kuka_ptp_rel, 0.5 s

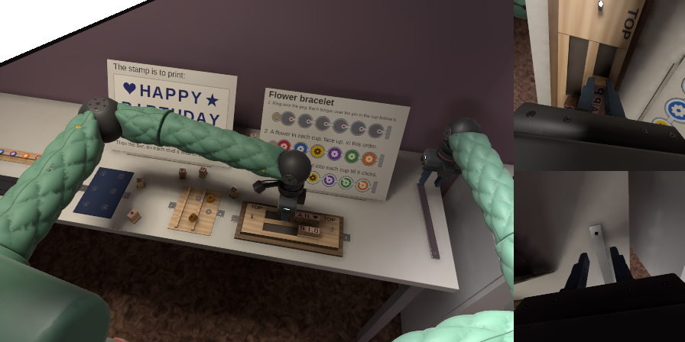R joints 98 65 -103 76 95 -84 3, 841 -667 866, 0 0 -100, 12 -99 0, 36. L joints 90 5 -94 99 -91 86 7, 627 -253 844, 0 0 -100, 100 6 0, 17. Torso joints 551. Camera 58 -281 1724, 62 13 -78, 24 -97 3

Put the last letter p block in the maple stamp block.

R: PTP_REL {A1 -0.02, A2 -0.02, A3 0.00, A4 -0.05, A5 0.02, A6 0.01, A7 -0.04}
L: PTP_REL {A1 -0.25, A2 -0.31, A3 -0.23, A4 -0.49, A5 -0.24, A6 -0.20, A7 -0.16}
L: GRIP(0.0)
